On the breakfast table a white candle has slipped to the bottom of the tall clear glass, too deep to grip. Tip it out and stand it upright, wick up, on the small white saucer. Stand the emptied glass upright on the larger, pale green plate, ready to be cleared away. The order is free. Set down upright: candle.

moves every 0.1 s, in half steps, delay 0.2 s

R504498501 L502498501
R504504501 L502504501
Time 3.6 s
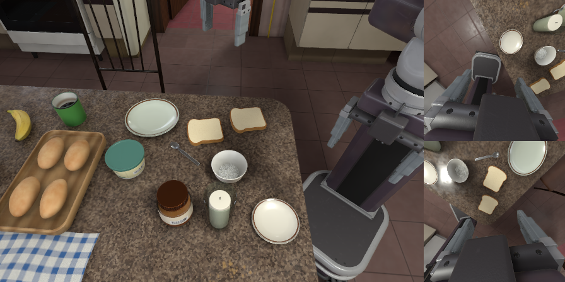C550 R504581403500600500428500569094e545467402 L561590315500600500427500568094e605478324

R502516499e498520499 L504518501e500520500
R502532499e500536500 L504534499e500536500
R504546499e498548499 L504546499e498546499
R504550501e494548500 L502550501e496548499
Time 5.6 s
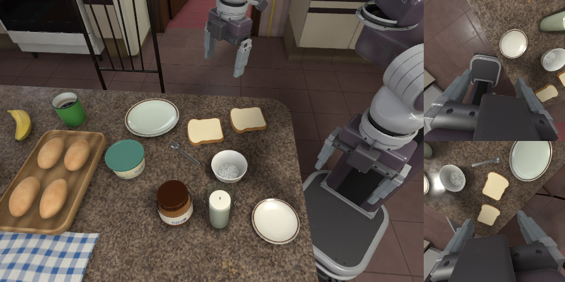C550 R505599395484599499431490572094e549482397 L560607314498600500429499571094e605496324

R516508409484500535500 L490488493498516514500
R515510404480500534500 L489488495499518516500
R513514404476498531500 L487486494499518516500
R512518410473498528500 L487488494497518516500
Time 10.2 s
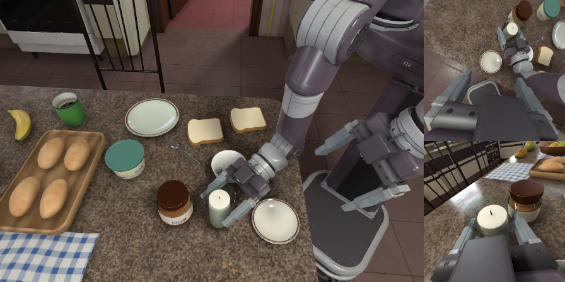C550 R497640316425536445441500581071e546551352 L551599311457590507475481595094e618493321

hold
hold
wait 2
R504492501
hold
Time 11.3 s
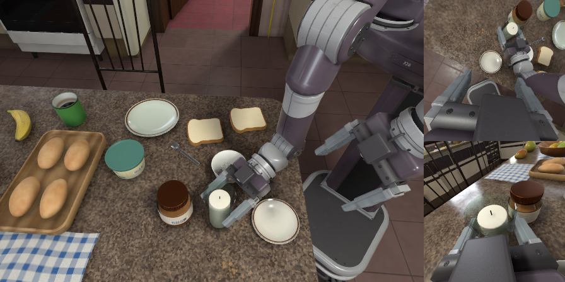C550 R497640316425536445441500581071e546551352 L551599311457590507475481595094e618493321

R502434499
R502428499
R502430499
R502444501
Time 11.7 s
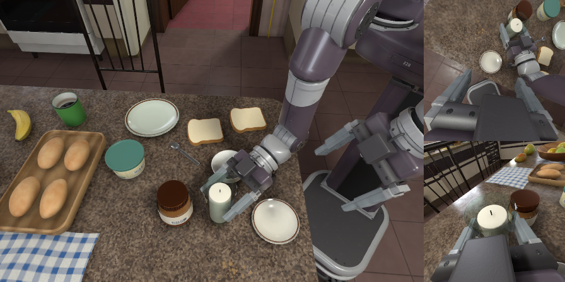C550 R497631316425536445441500581071e546541352 L551599311458590507475481595094e618493321

R502458501
R502476501
hold
hold
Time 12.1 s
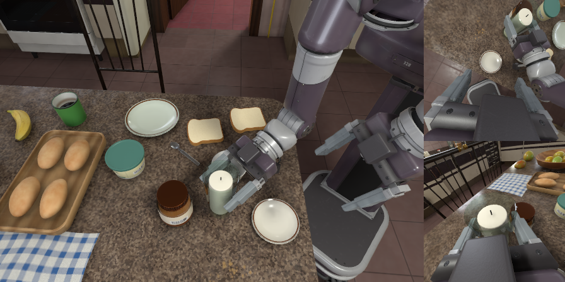C550 R497620316425536445441500581071e547530353 L551599311457590507475481595094e618493321

hold
hold
R502496501
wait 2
R504496501
hold
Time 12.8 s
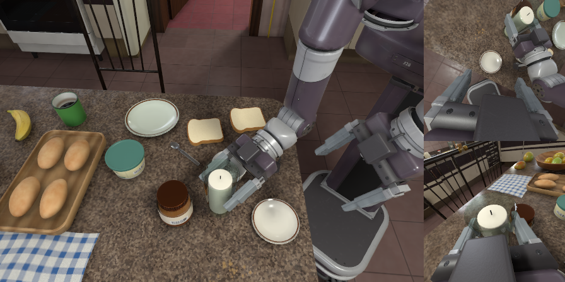C550 R497619316425536445441500581071e547530353 L551599311457590507475481595094e618493321

hold
R502494501505498506500
R502494501509498511500 L502498501499502502500
R503490503516496517500 L502498501500508508500
R505486506520494523500 L502498501499512512500
R504480507523492528500 L499496502497518516500
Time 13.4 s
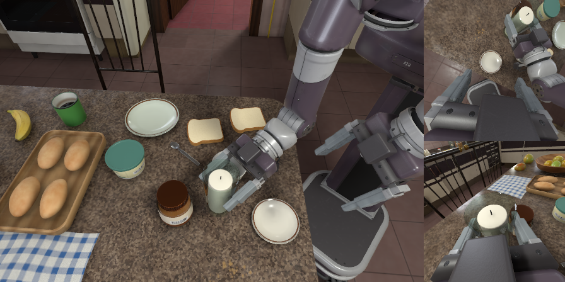C550 R497619316424535446440495580071e547531352 L551599311457590507476481595094e618493321

R503476511525492528500 L496498505499522518460
R504474516527494529500 L492502506498524520460
R505476520527494529500 L486506506498522522460
R506478523525492528500 L479510508498522522466
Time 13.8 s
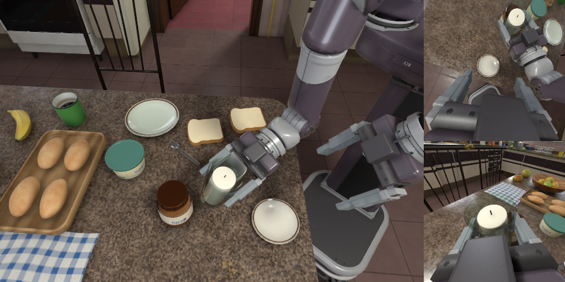C550 R497616318421530447440470574071e548530352 L550599311449585512490480597077e624498320

R506480523525492528500 L474512511498524520500
R505482524527494529500 L471516514498524520500
R505486526525494528500 L468516516498522520500e484544489
R505488526525492528500 L468516518498524522500
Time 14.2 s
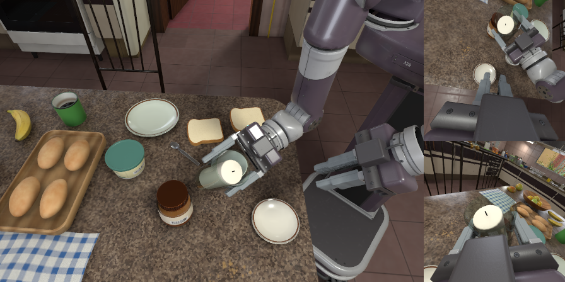C550 R498612323417523449446442561071e548530354 L544602313438576522512482598020e626511319

R507488527527492529500 L466516517498524522500
R507490527527494529500 L463516520498524522500
R507492527527494529500 L462516522498522520500
R507494525527492529500 L462516522498522520500
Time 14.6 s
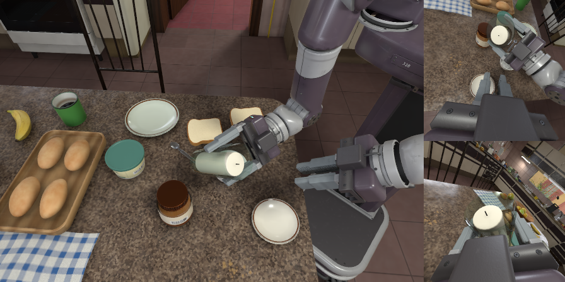C550 R499610328416518448455423546071e547532356 L537605316433568530529486595020e623518318

R507494525527492529500 L462516524498524520500
R505492520525492528500 L466514523498524522500
R506494514525494528500 L473510521498522520500
R505494510525494528500e485520508 L483506514500516515500e487524494
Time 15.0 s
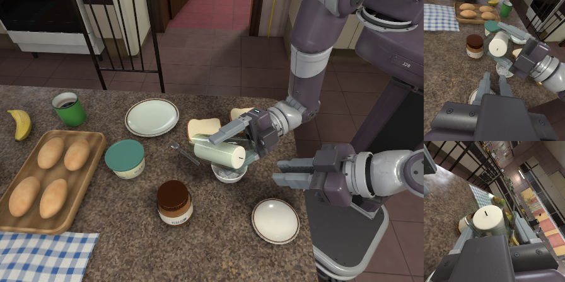C550 R500610333416511447471408527071e544535360 L529609320430558541546493589020e618529316

R505492506523494528500 L491502508501510511500
R504486501520496525500 L499500504
R504480501517498522500
R504476499513500520500 L504498501
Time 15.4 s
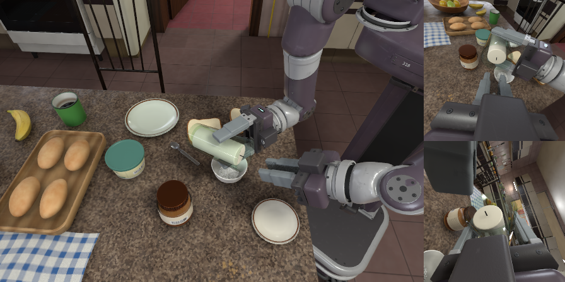C550 R500609335417504444491401506071e541539363 L524611324429550550557500582020e614537315

R504476499511500520500
R503478497511500518500
R502480499511500518500
R504480499510500517500
